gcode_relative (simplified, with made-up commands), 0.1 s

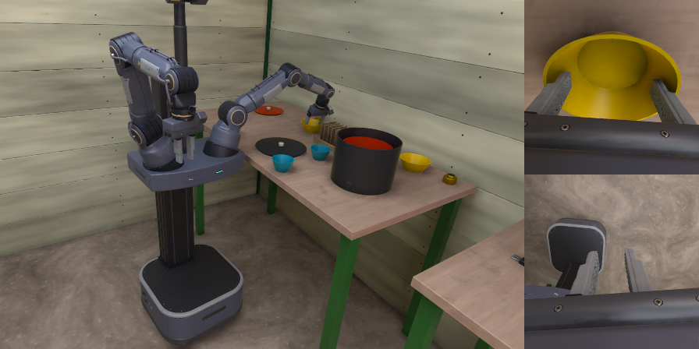R 481 -253 247, 0 0 -100, 18 -98 0, 30. L 16 800 46, -34 5 -94, -18 -98 1, 92. Base. Camera 1369 -698 681, -69 58 -44, 62 78 6

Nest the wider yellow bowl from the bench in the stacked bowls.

T2 G91 G1 X2.0 Y-0.9 Z10.4 A0.1 B0.2 C-0.2 S93.5
